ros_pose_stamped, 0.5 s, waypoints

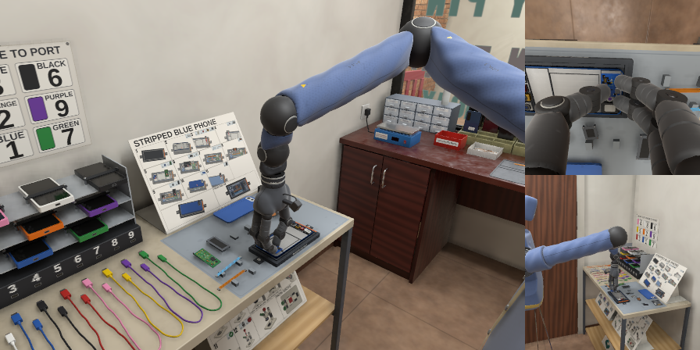R 702 3 47, 1 0 -100, -8 100 0, 4, tips 0 -14 177, 15 12 178, -15 12 178. Base. Camera 84 557 636, 69 -58 -42, -65 -76 -1
pose: {position: {x: 0.7022, y: 0.0026, z: 0.0472}, orientation: {x: -0.038, y: 0.999, z: -0.002, w: 0.003}}
gripper: {position: 0.0039}
thumb: {thumb_x: 0.0000, thumb_y: -0.0143, thumb_z: 0.1768}
index: {index_x: 0.0152, index_y: 0.0118, index_z: 0.1783}
middle: {middle_x: -0.0152, middle_y: 0.0122, middle_z: 0.1784}
base: {forward: 0.0000, left: 0.0000, turn_left: 0.000}

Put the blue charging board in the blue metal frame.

pose: {position: {x: 0.7011, y: 0.0024, z: 0.0408}, orientation: {x: -0.038, y: 0.999, z: 0.001, w: -0.001}}
gripper: {position: 0.0000}
thumb: {thumb_x: 0.0000, thumb_y: -0.0101, thumb_z: 0.1756}
index: {index_x: 0.0152, index_y: 0.0077, index_z: 0.1765}
middle: {middle_x: -0.0152, middle_y: 0.0081, middle_z: 0.1766}
